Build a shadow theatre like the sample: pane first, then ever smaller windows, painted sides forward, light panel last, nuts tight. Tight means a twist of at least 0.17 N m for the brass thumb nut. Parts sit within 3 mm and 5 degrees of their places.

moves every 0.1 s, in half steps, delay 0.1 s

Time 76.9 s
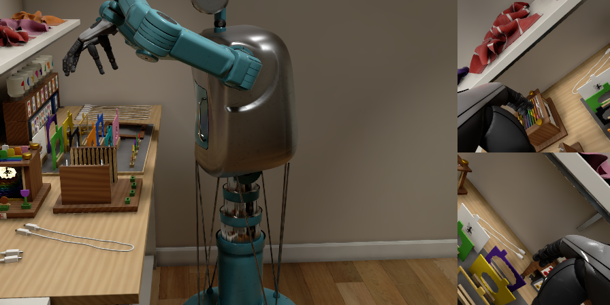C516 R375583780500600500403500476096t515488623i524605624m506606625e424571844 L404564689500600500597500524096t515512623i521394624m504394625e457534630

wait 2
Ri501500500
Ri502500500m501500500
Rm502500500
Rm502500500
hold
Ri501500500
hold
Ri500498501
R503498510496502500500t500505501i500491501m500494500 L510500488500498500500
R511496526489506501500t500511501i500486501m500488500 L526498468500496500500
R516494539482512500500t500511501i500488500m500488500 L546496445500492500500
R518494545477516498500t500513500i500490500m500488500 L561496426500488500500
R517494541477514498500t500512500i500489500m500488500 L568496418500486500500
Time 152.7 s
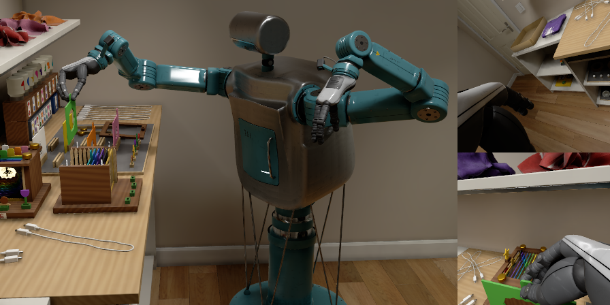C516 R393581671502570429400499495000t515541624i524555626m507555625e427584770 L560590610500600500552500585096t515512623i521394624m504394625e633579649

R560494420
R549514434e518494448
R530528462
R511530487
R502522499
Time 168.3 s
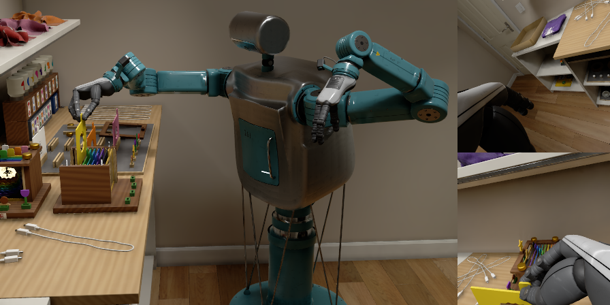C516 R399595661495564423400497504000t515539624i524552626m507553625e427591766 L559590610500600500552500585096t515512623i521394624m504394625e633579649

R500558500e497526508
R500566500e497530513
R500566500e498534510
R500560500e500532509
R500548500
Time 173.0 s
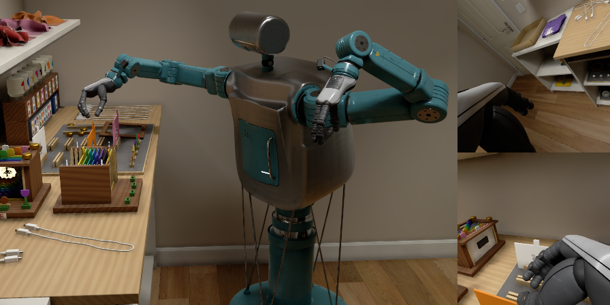C516 R389610738504571429400500494015t515531624i523562626m507562625e446593836 L559590610500600500552500585096t515512623i521394624m504394625e632579649

R500540500
R500546500
R500540500
R500524500
hold
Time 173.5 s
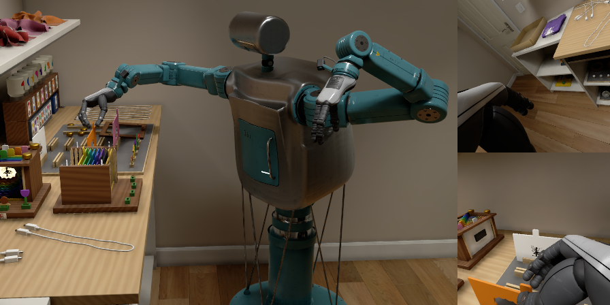C516 R389619738504571429400501494015t515531624i523562626m507562625e447595837 L559590610500600500552500585096t515512623i521394624m504394625e632579649

hold
Rt500503500i500495499m500497500
Rt500505500i500493499m500495500
Rm500494500
Rt500505500i500495500m500494500
Rt500504500i500496500m500494500
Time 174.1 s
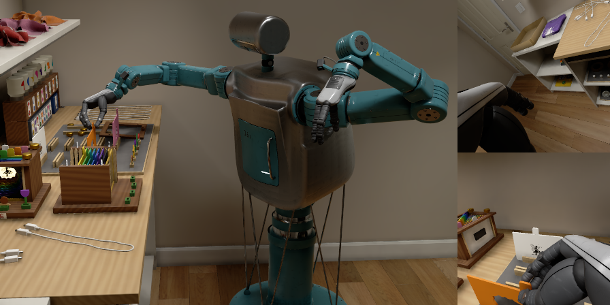C516 R389619738504571429400500494005t515536624i523556625m507557626e447595837 L559590610500600500552500585096t515512623i521394624m504394625e632579649

Rt500504500i500496500m500495500
R500496500t500501500i500498500m500499499
R500484500t500506498i500498499m499497498
R500468500t501512496i499496498m499495497
R500464500t501515494i498494497m499493496
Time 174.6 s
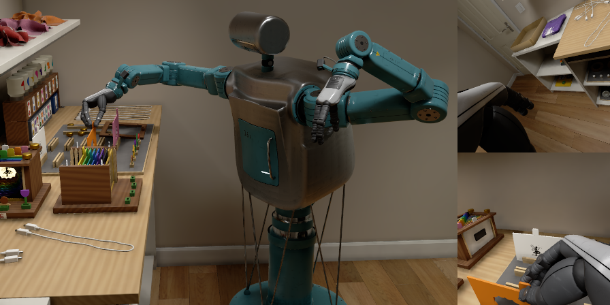C516 R389617738504571430400500494000t515538625i524553625m506553625e446594837 L559590610500600500552500585096t515512623i521394624m504394625e632579649

R500468500
R500482500i499493498m499493497
R500492500
hold
Ri498493497m500493497
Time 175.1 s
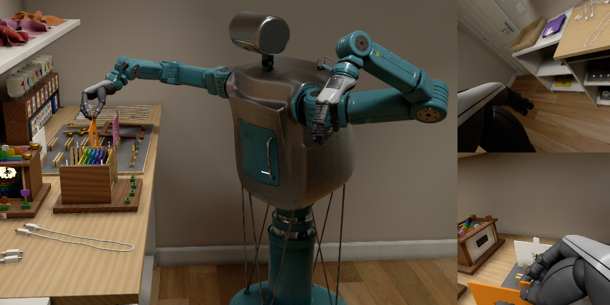C516 R389611738504571430400500494000t515539624i524552625m506552625e446594837 L559590610500600500552500585096t515512623i521394624m504394625e632579649

R500498496
R502486481
R506468463
R508450442498500501500
R511436425496502502500e455490438
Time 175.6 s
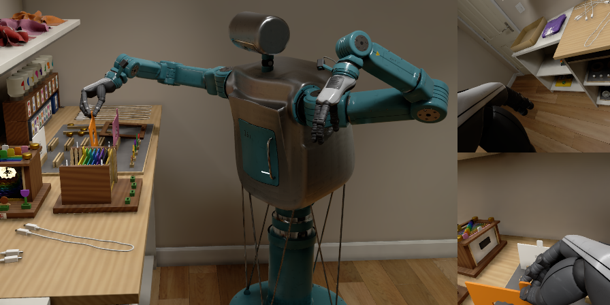C516 R390605731504570429400500494000t515539624i524552625m506552625e441594830 L559590610500600500552500585096t515512623i521394624m504394625e632579649

R512430418497502504500
R512430418497502504500
R512434415496502502500
R513440412495502503500
R512450406
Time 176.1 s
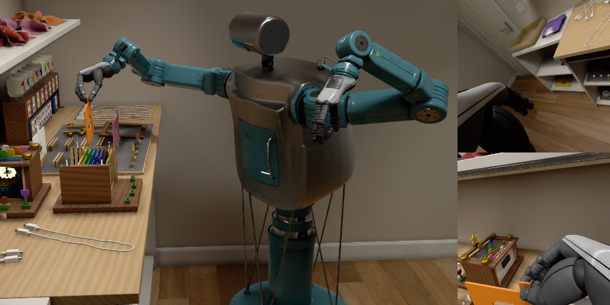C516 R392589710502569427400498496000t515539624i524552625m506552625e429589808 L559590610500600500552500585096t515512623i521394624m504394625e632579648

R510460401496500505500
R511468398496502505500e488476403
R511476395495502503500e496474405
R513482394495502503500
R511490395
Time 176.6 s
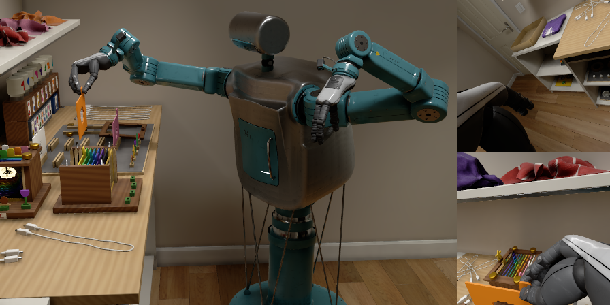C516 R394579683499566425400495497000t515539624i524552625m506552625e426583782 L560590610500600500552500585096t515512623i521394624m504394625e633579649

R508506410497502504500
R506522429
R504532460
R502532486498500501500
R500522500
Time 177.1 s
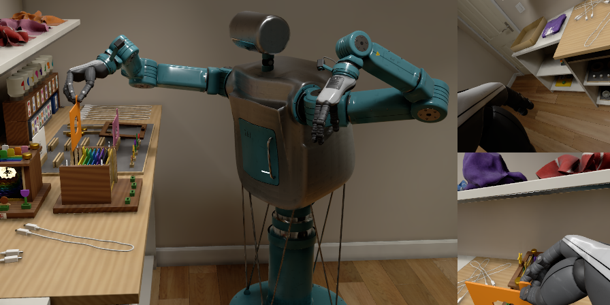C516 R396583664497565424400494498000t515539624i524552625m506552625e427585769 L559590610500600500552500585096t515512623i521394624m504394625e633579649

hold
hold
hold
R503514501500502500500
R504530500503504501500e498506505
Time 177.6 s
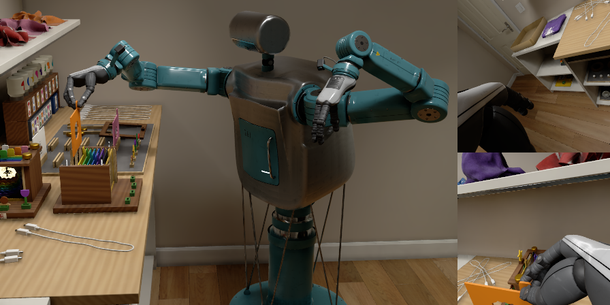C516 R396585665497565424400493498000t515539624i524552625m506552625e427586769 L559590610500600500552500585096t515512623i521394624m504394625e633579649

R502534499
R502526499
R501518502
hold
hold
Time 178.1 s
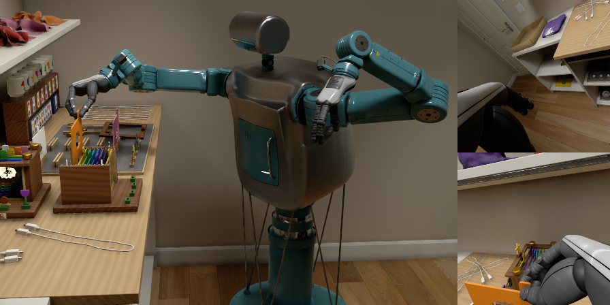C516 R396592665496566425400493500000t515539624i524552625m506552625e426588770 L559590610500600500552500585096t515512623i521394624m504394625e633579649

hold
R499512498
R499526498501500497500
R499544498
R498556501
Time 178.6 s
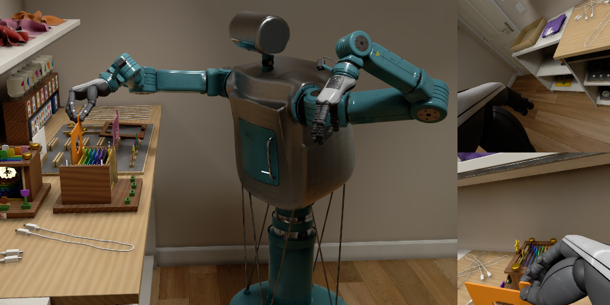C516 R396597664496566425400494500000t515539624i524552625m506552625e426591770 L559590610500600500552500585096t515512623i521394624m504394625e633579649

R500568500t502514495i498493497
R500568500e498532510
R502560499e500524509
R500548500
R501534502
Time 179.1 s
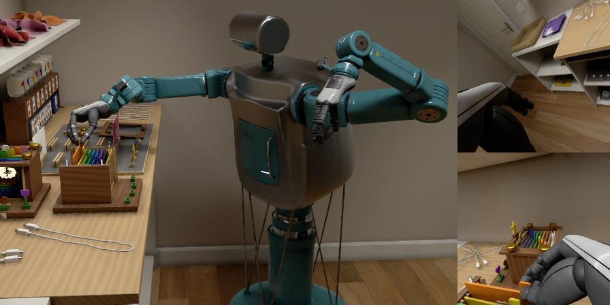C516 R396614664496566425400494500000t515539624i523552625m506552625e426599772 L559590610500600500552500585096t515512623i521394624m504394625e633579649

R500524500t502510497i499495498m500495498
R500512500t501503499i500498499m500498499
Rt500499500i500501500m500501500
Rt500499500i500501500
Rt500498500i500502500m500502500
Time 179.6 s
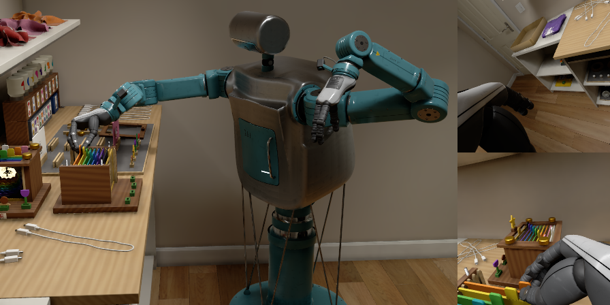C516 R396617665496566425400494500001t515538624i524554625m507554626e426600773 L559590610500600500552500585096t515512623i521394624m504394625e633579649

Rt500497500i500502500m500502500
Rt500494500i500506500m500507500
Rt500493500
Rt500492501
Rt499492501
